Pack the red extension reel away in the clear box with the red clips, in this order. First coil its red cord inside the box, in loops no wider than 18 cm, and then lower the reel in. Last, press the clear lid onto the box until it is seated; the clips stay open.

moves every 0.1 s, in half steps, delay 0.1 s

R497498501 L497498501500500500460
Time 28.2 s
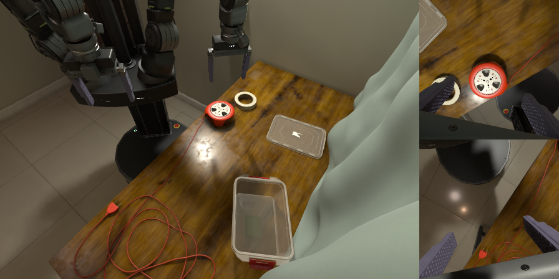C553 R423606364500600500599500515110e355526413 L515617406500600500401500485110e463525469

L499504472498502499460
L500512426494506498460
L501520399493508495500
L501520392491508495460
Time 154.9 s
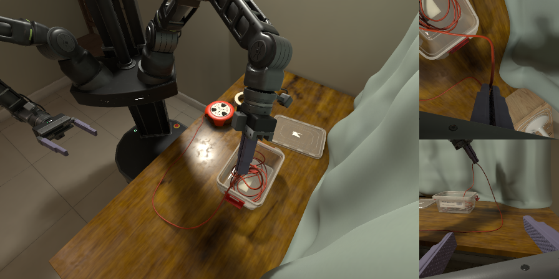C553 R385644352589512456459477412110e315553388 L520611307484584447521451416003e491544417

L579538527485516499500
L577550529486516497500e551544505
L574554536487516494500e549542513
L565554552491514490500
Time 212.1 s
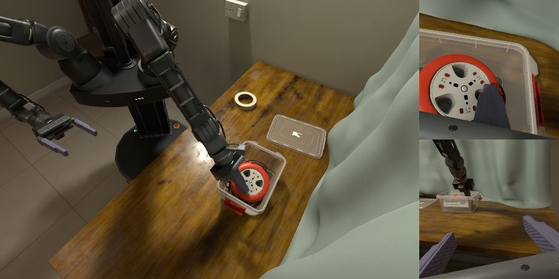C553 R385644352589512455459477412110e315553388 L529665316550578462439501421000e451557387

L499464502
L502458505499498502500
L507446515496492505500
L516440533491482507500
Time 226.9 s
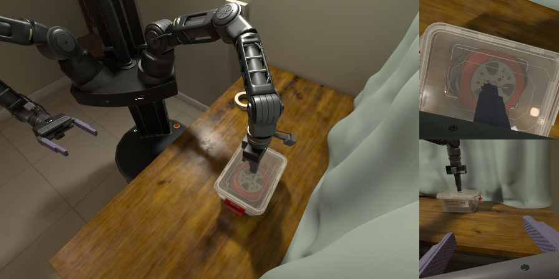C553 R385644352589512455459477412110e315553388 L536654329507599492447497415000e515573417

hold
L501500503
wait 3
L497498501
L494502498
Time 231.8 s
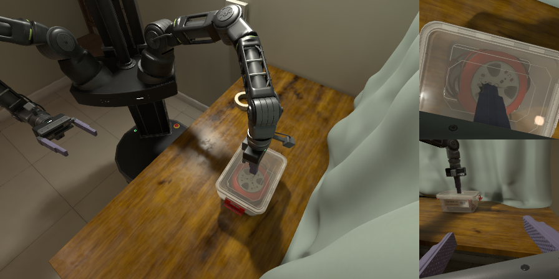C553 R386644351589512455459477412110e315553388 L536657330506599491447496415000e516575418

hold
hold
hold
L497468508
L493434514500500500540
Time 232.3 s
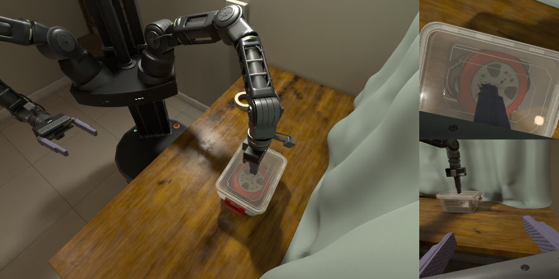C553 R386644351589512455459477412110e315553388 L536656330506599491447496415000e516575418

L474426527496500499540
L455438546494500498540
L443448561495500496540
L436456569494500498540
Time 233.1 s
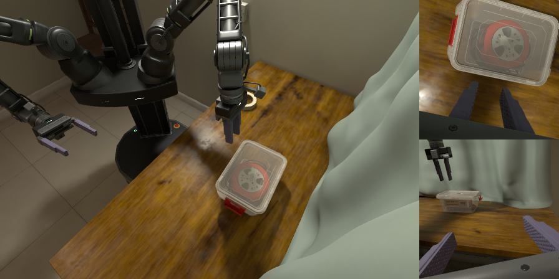C553 R386644352589512456459477412110e315553388 L515633353511598482446491416046e501542446

L454476548497500501500e410434533
L462484536497500501500e451468532
L471488528e500500538
L478484528498500499500e521514543
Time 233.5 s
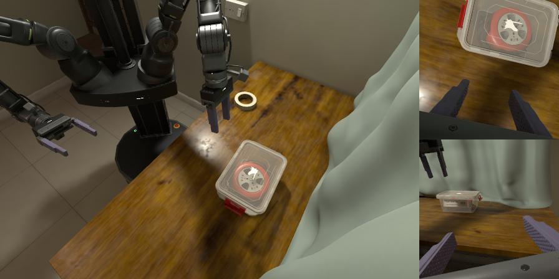C553 R385644351589512456459477412110e315553388 L507629361512597480446490416066e491534454

L478484526
L476484528498500499500
L461478539496502499500
L449470556494502498500
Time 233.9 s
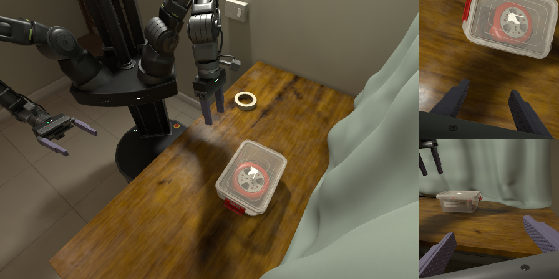C553 R385644351589512456459477412110e315553388 L502626366513597479446489417066e494537461

L463476544496500499500
L485490518
hold
hold
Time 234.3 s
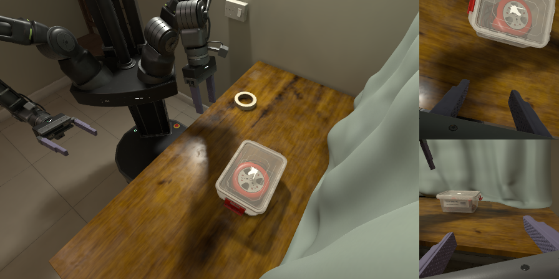C553 R385644352589512455459477412110e315553388 L495622373514596476445487417066e498542472

hold
hold
hold
hold
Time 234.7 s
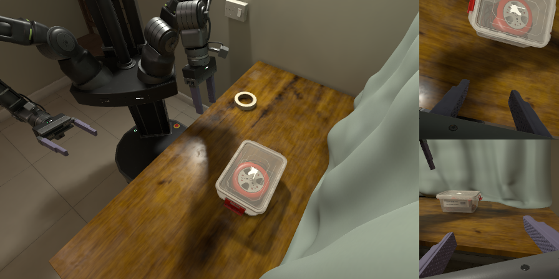C553 R386644352589512455459477412110e315553388 L496622373513596476445487417066e498542472

hold
hold
hold
hold
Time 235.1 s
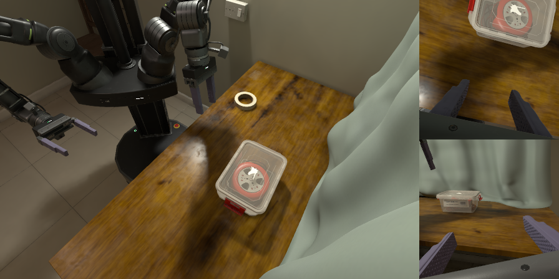C553 R386644352589512455459477412110e315553388 L496622373513596476445487417066e498542472

done
